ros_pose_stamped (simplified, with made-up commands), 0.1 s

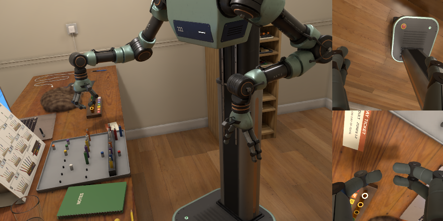R 446 -462 869, 2 1 -100, 99 14 2, 16, tips 0 -17 129, 12 16 131, -12 16 131. L 130 259 841, 0 0 -100, 0 -100 0, 126, tips 0 75 145, 12 -74 147, -12 -74 147. Base. Camera 817 960 1429, -45 -80 -40, -84 53 -9
right_pose: {position: {x: 0.4463, y: -0.4616, z: 0.8686}, orientation: {x: 0.654, y: 0.756, z: 0.010, w: 0.007}}
right_gripper: {position: 0.0160}
right_thumb: {thumb_x: 0.0000, thumb_y: -0.0173, thumb_z: 0.1293}
right_index: {index_x: 0.0115, index_y: 0.0158, index_z: 0.1306}
right_middle: {middle_x: -0.0115, middle_y: 0.0160, middle_z: 0.1306}
left_pose: {position: {x: 0.1304, y: 0.2593, z: 0.8406}, orientation: {x: 1.000, y: 0.000, z: -0.001, w: 0.000}}
left_gripper: {position: 0.1261}
left_thumb: {thumb_x: 0.0000, thumb_y: 0.0751, thumb_z: 0.1455}
left_index: {index_x: 0.0115, index_y: -0.0741, index_z: 0.1465}
left_middle: {middle_x: -0.0115, middle_y: -0.0741, middle_z: 0.1465}
base: {forward: 0.0000, left: 0.0000, turn_left: 0.000}

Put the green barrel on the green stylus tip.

right_pose: {position: {x: 0.4669, y: -0.4114, z: 0.8651}, orientation: {x: 0.654, y: 0.756, z: 0.009, w: 0.007}}
right_gripper: {position: 0.0159}
right_thumb: {thumb_x: 0.0000, thumb_y: -0.0177, thumb_z: 0.1294}
right_index: {index_x: 0.0115, index_y: 0.0157, index_z: 0.1307}
right_middle: {middle_x: -0.0115, middle_y: 0.0165, middle_z: 0.1304}
left_pose: {position: {x: 0.1303, y: 0.2592, z: 0.8405}, orientation: {x: 1.000, y: 0.000, z: 0.000, w: 0.001}}
base: {forward: -0.0001, left: -0.0002, turn_left: 0.000}
